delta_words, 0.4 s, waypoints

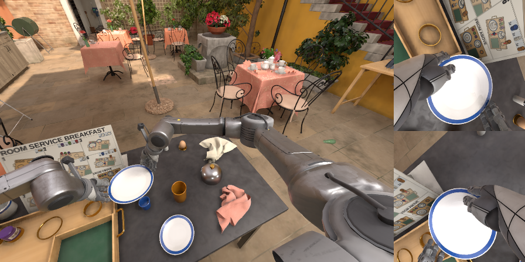R -273 549 373, -76 46 -46, 17 82 55, 39, tips 30 104 101, 28 152 109, 4 167 109, -19 157 104. L -307 546 328, 60 45 66, 57 -82 5, 39, tips 31 -105 101, 29 -155 104, 5 -166 110, -19 -156 105. Base. Head -20 41. Camera 1541, 0 66 75, 100 0 0

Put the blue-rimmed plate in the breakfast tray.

R left 40 near 40 tipnear 1 ccw 1 tipleft 1 close 1t500500500i500502497m499496504r501492508 L left 30 near 40 tipaway 1 tipright 1 close 14t500501500i500500500m501510510r500500500 E501500
